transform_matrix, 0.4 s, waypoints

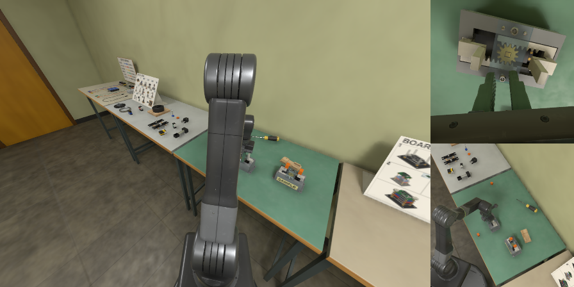R 494 -133 69, 0 0 -100, -35 -94 0, 17. Base. Camera -82 0 618, 79 1 -61, 1 -100 0
matrix: 0.935 -0.354 0.000 0.494 -0.354 -0.935 -0.001 -0.133 0.000 0.000 -1.000 0.069; gripper: 0.017
base: 0.000 0.000 0.000

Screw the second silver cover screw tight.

matrix: 0.935 -0.354 -0.001 0.494 -0.354 -0.935 0.000 -0.133 -0.001 0.000 -1.000 0.070; gripper: 0.000
